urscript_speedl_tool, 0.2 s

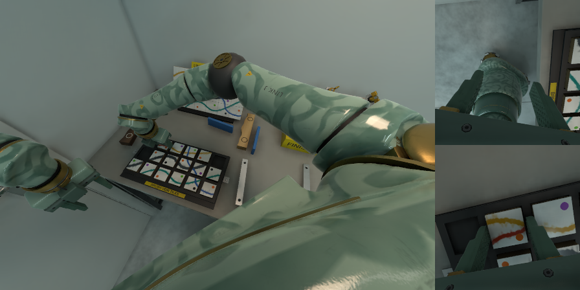R -223 498 346, 7 97 21, 95 0 -32, 50. L -348 422 116, 1 100 -1, 59 0 81, 64. Base. Head -30 55. Camera 524, 0 82 57, 100 0 0

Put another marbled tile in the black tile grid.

speedl(in_tool([0.004, -0.005, -0.004, 0.00, 0.00, 0.00]), a=5) # right
rq_move(116) # right
speedl(in_tool([0.000, 0.000, 0.000, 0.00, 0.00, 0.00]), a=5) # left
rq_move(107) # left
set_base([0.000, 0.000, 0.00])
set_head([0.00, 0.00])
